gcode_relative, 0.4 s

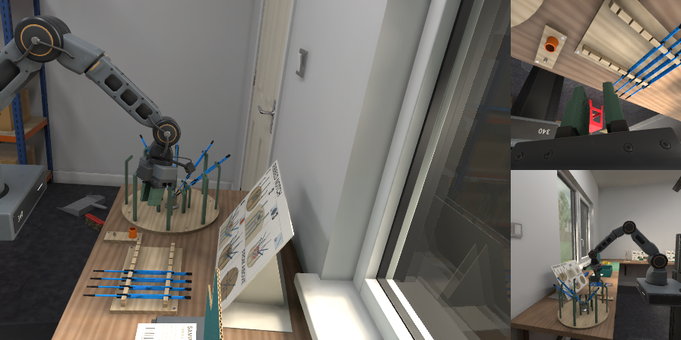R 505 -66 164, -18 -15 -97, 63 -78 0, 20. Base. Camera 527 -1009 664, 24 89 -38, 97 -21 13

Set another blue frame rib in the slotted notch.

G91 G1 X-0.9 Y-73.3 Z-51.1 A-4.8 B6.9 C-23.5 S20.4
